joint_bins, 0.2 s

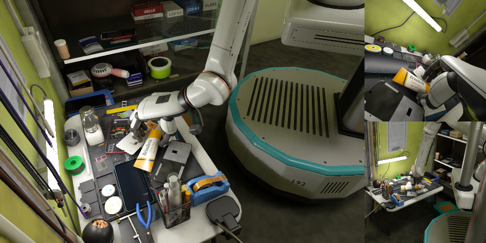R joints -57 65 102 75 -48 -5, 491 435 335, 19 1 -98, 97 12 19, 51, tips 22 30 176, 30 103 178, 6 103 178, -18 103 173, -39 107 155. Torso joints 253. Camera 220 867 899, 26 -67 -70, -94 -35 -1

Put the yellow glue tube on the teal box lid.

128 130 127 127 128 129 85 128 128 128 128 126 128 128 127 128 128 126 128 128 127 128 128
